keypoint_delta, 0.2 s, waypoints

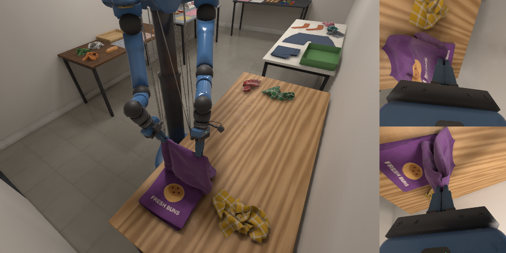R -151 691 649, 48 88 2, 44 -26 86, 6. L 17 692 557, -9 89 -45, -50 -43 -75, 4. Base. Camera 1798, -3 68 73, 100 4 0

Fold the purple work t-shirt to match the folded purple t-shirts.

R503501507500501497504498505 L504500507503502503499498496 B504493502
